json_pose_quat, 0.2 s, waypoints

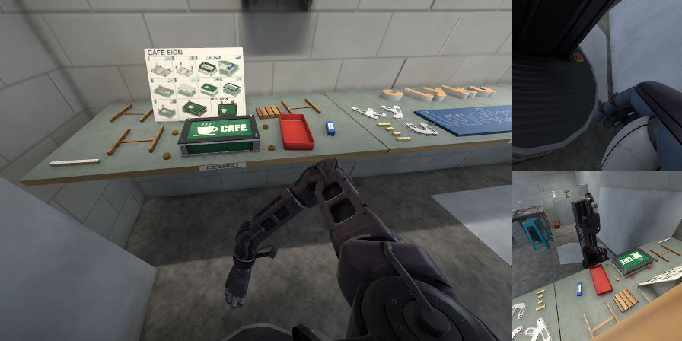R 290 -85 553, 6 -4 -100, -69 72 -7, 66, tips 13 1 105, 17 79 106, 3 80 106, -10 81 102, -23 81 89. Base. Head -28 42. Camera 125 -41 1208, 66 -35 -67, -47 -89 0
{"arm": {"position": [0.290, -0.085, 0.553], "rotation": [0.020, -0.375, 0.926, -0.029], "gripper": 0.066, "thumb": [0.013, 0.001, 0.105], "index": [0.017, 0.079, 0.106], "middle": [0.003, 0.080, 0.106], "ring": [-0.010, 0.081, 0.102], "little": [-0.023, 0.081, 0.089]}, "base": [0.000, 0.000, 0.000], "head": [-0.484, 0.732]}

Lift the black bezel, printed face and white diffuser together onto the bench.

{"arm": {"position": [0.382, -0.086, 0.621], "rotation": [0.104, -0.470, 0.867, -0.131], "gripper": 0.032, "thumb": [0.013, 0.021, 0.104], "index": [0.018, 0.062, 0.105], "middle": [0.003, 0.063, 0.105], "ring": [-0.010, 0.063, 0.102], "little": [-0.023, 0.061, 0.092]}, "base": [-0.001, 0.000, 0.000]}
